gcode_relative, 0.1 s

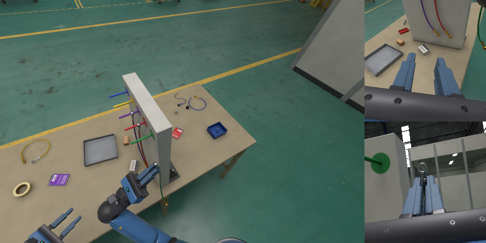R 414 -219 457, 2 -86 51, -100 -1 3, 9. L 492 99 270, 43 -85 -30, -89 -34 -32, 34. Base. Camera 193 -128 1022, 48 -41 -78, -57 -82 8

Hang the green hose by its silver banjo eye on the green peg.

T1 G91 G1 X16.0 Y14.3 Z4.1 A1.8 B-0.2 C-0.7 S0.3
